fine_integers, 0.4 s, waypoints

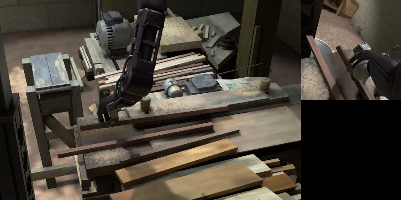R -26 -357 791, 0 1 -100, 81 59 0, 3, tips 20 42 97, 21 62 105, 2 54 108, -10 50 103, -24 62 92. Camera -1029 -339 1506, 84 -11 -53, -12 -99 2
-2579,-35704,79081,-14266,-27900,-121,339,1968,4181,9744,2065,6184,10542,239,5377,10795,-1048,4965,10343,-2359,6233,9198

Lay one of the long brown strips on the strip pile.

-2297,-35584,81896,-14445,-28218,679,0,1832,6857,7377,1851,4099,9892,313,4255,10377,-891,3709,9888,-2339,6225,9197
